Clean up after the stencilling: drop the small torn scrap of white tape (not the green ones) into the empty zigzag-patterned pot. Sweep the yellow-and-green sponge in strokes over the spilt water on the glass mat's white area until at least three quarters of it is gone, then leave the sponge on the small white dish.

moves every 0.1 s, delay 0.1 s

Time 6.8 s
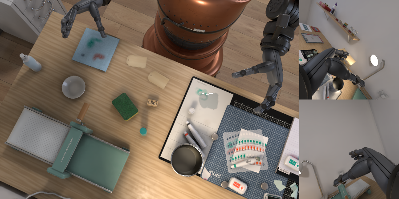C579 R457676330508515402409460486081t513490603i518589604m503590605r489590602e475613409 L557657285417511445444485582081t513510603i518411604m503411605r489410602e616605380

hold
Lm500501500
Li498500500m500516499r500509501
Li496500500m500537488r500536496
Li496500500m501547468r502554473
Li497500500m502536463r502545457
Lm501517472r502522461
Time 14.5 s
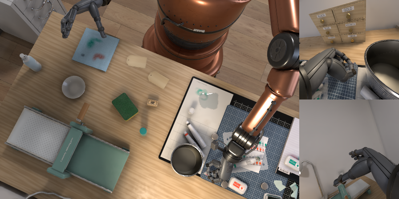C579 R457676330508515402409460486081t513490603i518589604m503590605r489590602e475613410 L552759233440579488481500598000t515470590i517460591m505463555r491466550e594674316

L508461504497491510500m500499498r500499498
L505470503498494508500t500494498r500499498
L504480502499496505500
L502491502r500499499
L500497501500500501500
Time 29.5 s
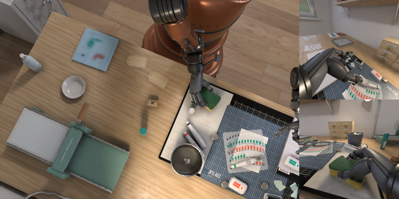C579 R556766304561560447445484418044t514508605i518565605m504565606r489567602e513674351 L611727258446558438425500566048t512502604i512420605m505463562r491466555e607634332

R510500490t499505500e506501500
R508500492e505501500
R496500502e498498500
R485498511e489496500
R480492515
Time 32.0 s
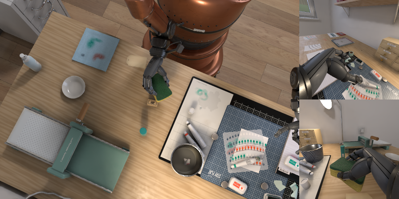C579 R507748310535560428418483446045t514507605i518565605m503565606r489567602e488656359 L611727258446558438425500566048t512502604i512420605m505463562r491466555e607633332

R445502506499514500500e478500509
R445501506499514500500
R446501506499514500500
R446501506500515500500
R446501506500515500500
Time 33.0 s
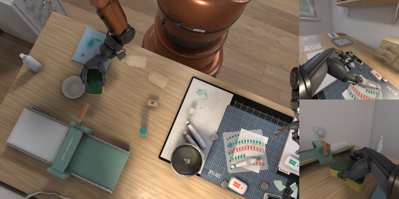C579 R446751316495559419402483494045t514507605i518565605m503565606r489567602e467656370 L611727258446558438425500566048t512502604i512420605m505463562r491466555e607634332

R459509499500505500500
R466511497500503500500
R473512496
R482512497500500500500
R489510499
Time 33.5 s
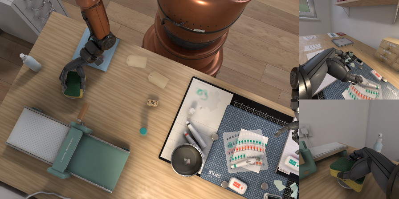C579 R427757315489558420401483501045t514507605i518565605m503565606r489567602e460663374 L611727258446558438425500566048t512502604i512420605m505463562r491466555e607634332

R495507500
R499504500
hold
hold
hold
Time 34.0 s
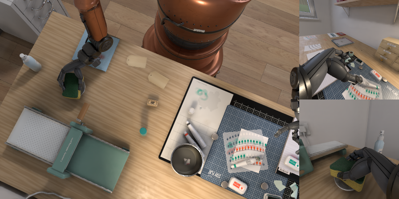C579 R425760315489559420401483501045t514507605i518565605m503565606r489567602e459666374 L611727258446558438425500566048t512502604i512420605m505463562r491466555e607634332

R500500500t499504500i500500501m500499499r501501500
Rt499497500i500507501m500507500r500507501
Rt499490500i500515500m500515500r500513500
Rt499489500i500516499m500516500r500514500
Rt500490500i500512499m500513499r500510499
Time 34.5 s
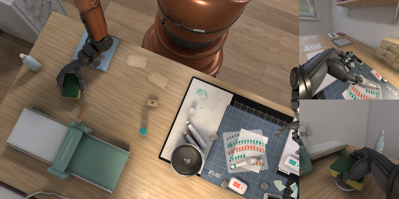C579 R425760315489559420401483501062t513501605i518576606m503576606r489576603e459666374 L611727258446558438425500566048t512502604i512420605m505463562r491466555e607634332

Rt500495499i500505499m500506499
R500497501t500499500
R500494502t500501500
R502489505e502489501
R504483510500501499500e503481503
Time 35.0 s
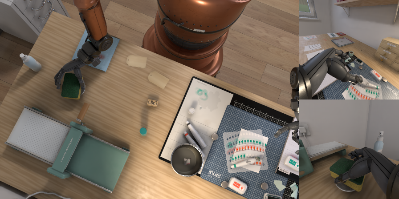C579 R425758315489559420401483501077t512495605i518583605m503584605r489584602e459665374 L611727258446558438425500566048t512502604i512420605m505463562r491466555e607634332

R509476515499502497500t500496499i500503500m500504500r500504500
R514471521499503496500
R518469526499504495500i500503500m500503500
R523469529498505493500
R524472529498505492500
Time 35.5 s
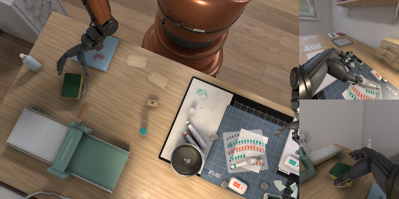C579 R433744326489558419401490506081t512491604i518587605m503588605r489587602e460650379 L611727258446558438425500566048t512502604i512420605m505463562r491466555e607634332

R521476526499504494500
R516482520499503495500
R510489513500502497500
R506494507500501498500
R503497502
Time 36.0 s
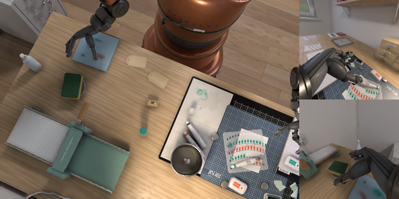C579 R442734336489558419401499512081t512491604i518587605m503588605r489588602e463637387 L611727258446558438425500566048t512502604i512420605m505463562r491466555e607634332

hold
hold
hold
hold
hold
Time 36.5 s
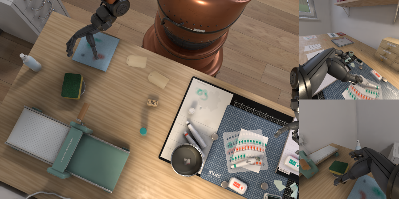C579 R442733337490558419401500512081t512491604i518587605m503588605r489588602e463636387 L611727258446558438425500566048t512502604i512420605m505463562r491466555e607634332

hold
hold
hold
hold
hold
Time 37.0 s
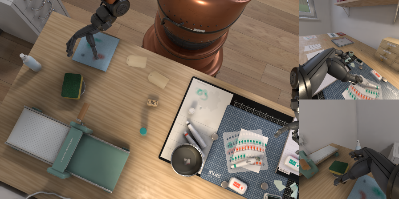C579 R442734337490558419401500512081t512491604i518587605m503588605r489588602e463636387 L611727258446558438425500566048t512502604i512420605m505463562r491466555e607633332

hold
hold
hold
hold
hold
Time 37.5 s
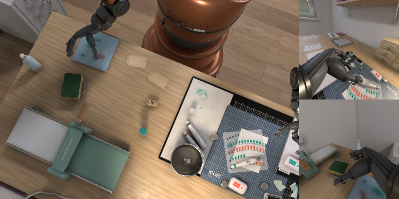C579 R442734337490558419401500512081t512491604i518587605m503588605r489588602e463636387 L611727258446558438425500566048t512502604i512420605m505463562r491466555e607634332

done
